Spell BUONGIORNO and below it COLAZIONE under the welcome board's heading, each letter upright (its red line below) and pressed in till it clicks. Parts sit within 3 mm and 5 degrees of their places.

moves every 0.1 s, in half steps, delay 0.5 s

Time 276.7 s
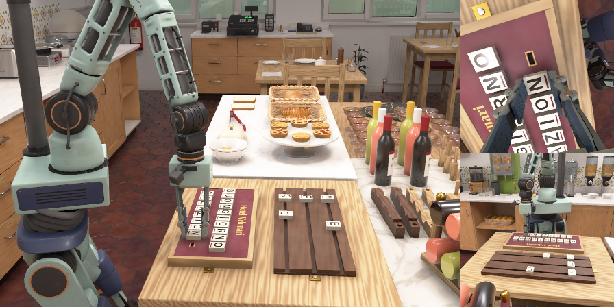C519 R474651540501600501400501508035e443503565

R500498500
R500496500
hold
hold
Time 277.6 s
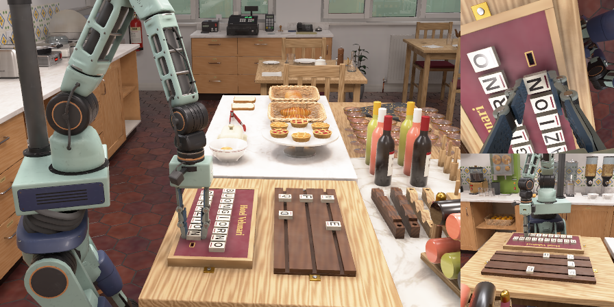C519 R474652540500600500400500508035e443504565

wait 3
R500494500
R500482500
R504470502
R512466503
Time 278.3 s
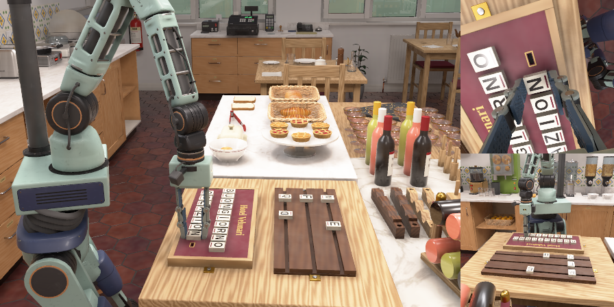C519 R474652540500600500400500508046e443503565

R524468504
R545474507
R566480510
R586488512
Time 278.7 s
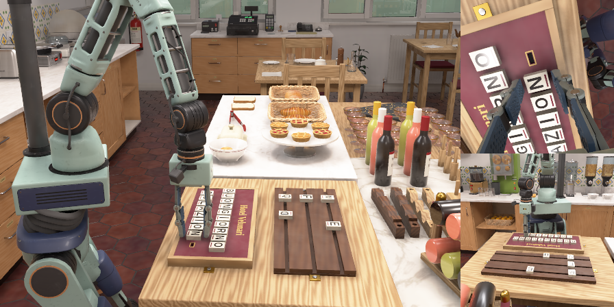C519 R474649540500600500400500508047e439502567

R600496516
R605500516500498500500
R605500516
R605500516
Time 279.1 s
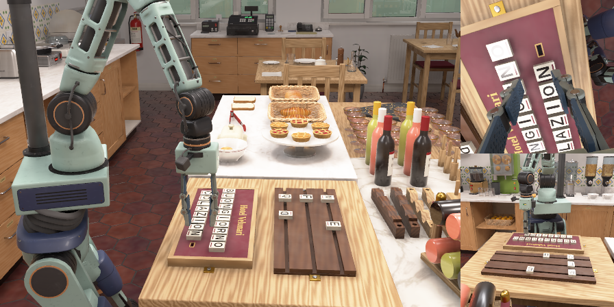C519 R482642541500600500400500508047e439502570

R602500517
R606500519
R605500516
R603500515499500497500
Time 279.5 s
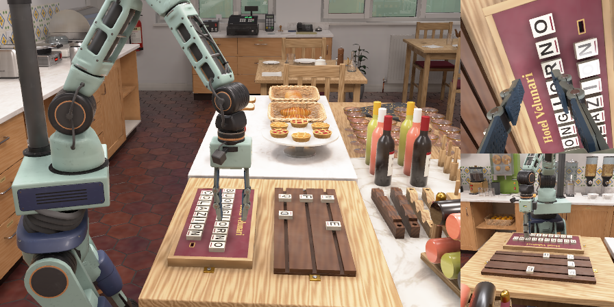C519 R500641544499600500400499508047e448507572

R605500516
R604504518
R598508516
R582514513
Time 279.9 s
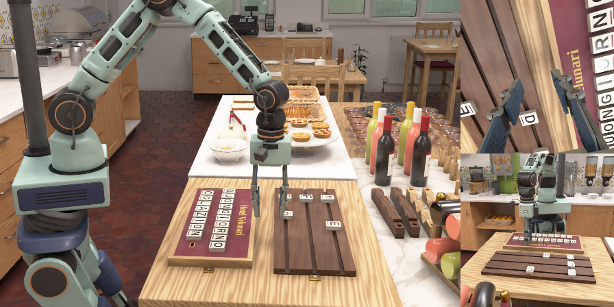C519 R524641547499600500400499508047e461517575

R564516509
R543518506
R525518503
R511512500
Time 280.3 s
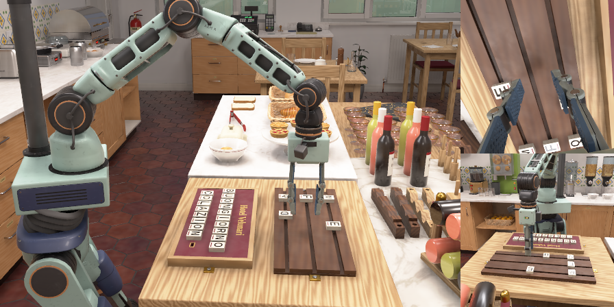C519 R546642550499600500400499508047e473531576

R504504500
hold
R502500501500498500500
hold
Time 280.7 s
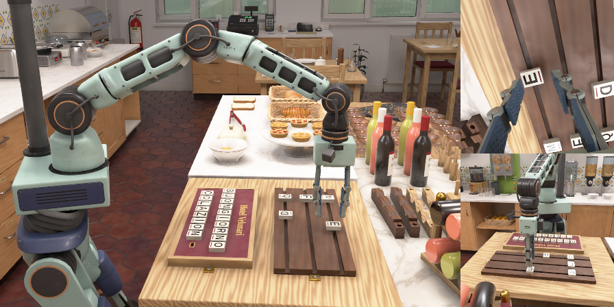C519 R561646552499600500400499508047e482545574

R500500500
R498502499
R500512500
R502522501
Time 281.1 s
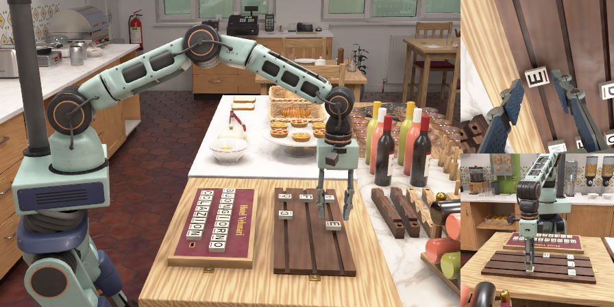C519 R562647552500600500400500508047e482546574

R502524501
R500520500
R500514500
R500510500
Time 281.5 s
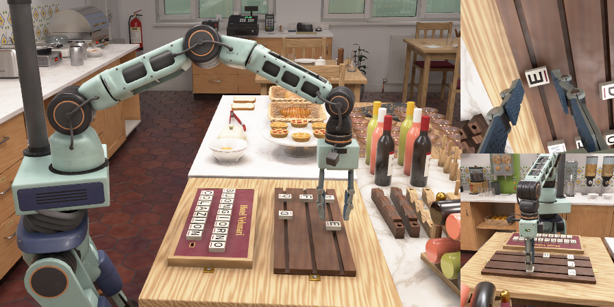C519 R562647552500600500400500507047e482546573

hold
hold
R500500500500500500479
hold
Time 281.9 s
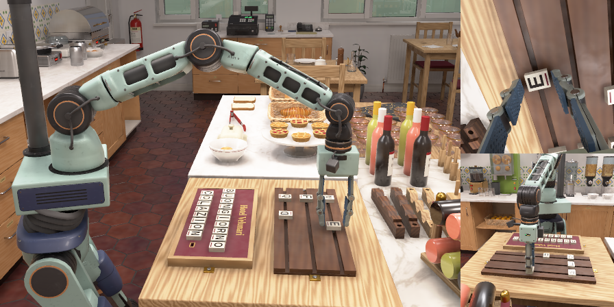C519 R562652553500600500400500507047e483549573

hold
hold
hold
hold
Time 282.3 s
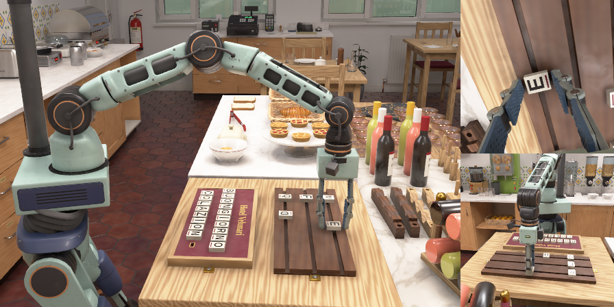C519 R562653553500600500400500508047e484549573

R500498500
R500488500
R500474500
R492464499
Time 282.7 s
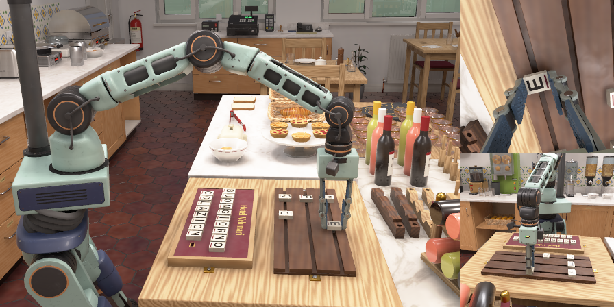C519 R562653553500600500400500508035e484549573

R485460495
R469466491
R453474488
R433482483
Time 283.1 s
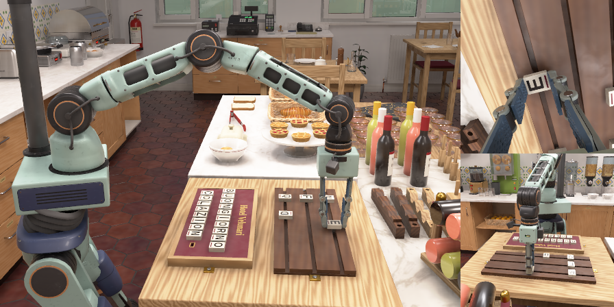C519 R562650553500600500400500508035e483548573

R416488478
R407494473
R408498476499502502500
R408502476
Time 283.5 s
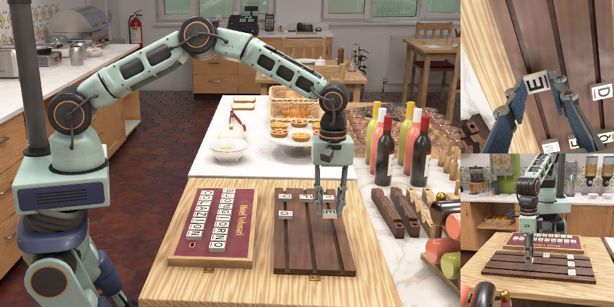C519 R556643551500600500400500507035e478538574

R408500476
R404500474501500503500
R409500474
R406500475
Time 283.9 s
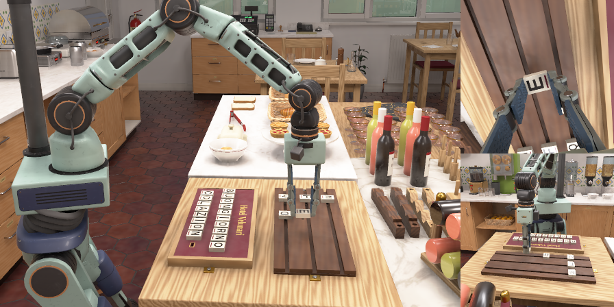C519 R539641547501600500400501507035e470526574

R408500476
R408500476
R406500475
R408502476
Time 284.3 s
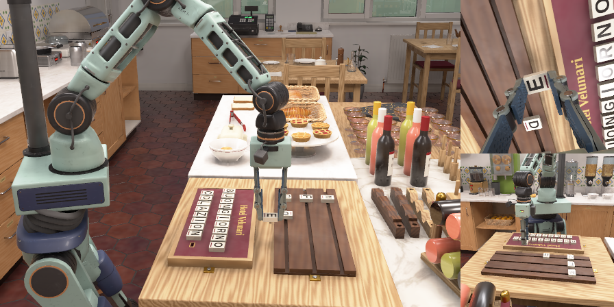C519 R518641542500600500400500508035e460515573

R408506476
R419514479
R436520482
R457524487
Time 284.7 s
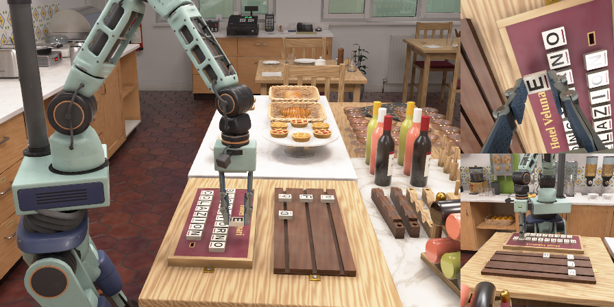C519 R495641536500600500400500507035e446505568

R473524492
R485518495
R494510499
R497504501
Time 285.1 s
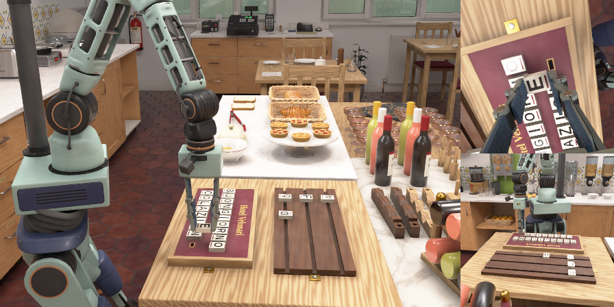C519 R478644532500600500400500507035e439502564

hold
hold
R500502500500502500500
R502504501
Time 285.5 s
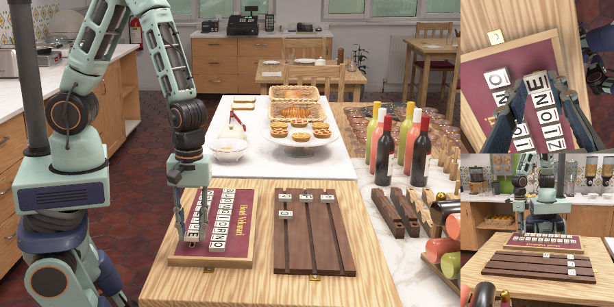C519 R474648531500600500400500507035e441503563

R502508501
R500512500
R500516500
R500518500
R500518500
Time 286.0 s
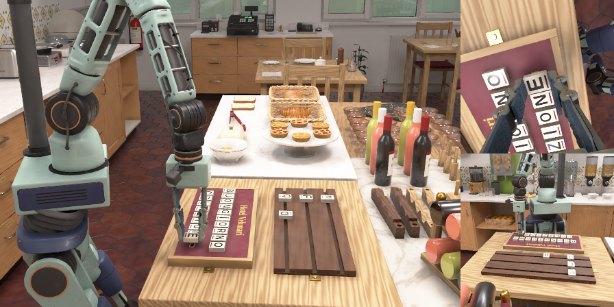C519 R473648531500600500400500508035e441503563

R500520500
R500526500500500500500
R500530500
hold
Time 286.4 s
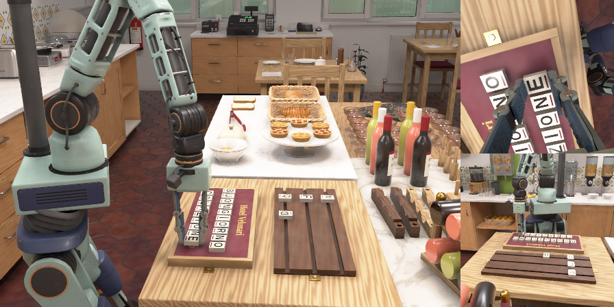C519 R474651531500600500400500508035e444504561

R500526500
R500514500
R500500500
R500498500
